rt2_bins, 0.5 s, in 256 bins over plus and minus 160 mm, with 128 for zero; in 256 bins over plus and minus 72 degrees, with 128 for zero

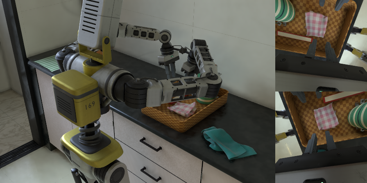R 520 -99 210, 0 24 -97, 100 0 0, 26. L 518 4 210, 0 -24 -97, -100 -1 0, 26. Base. Camera -665 -962 962, 61 63 -48, 71 -70 -2

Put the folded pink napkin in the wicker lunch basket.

0 128 128 128 128 128 128 196 128 128 128 128 128 128 195 136 128 128
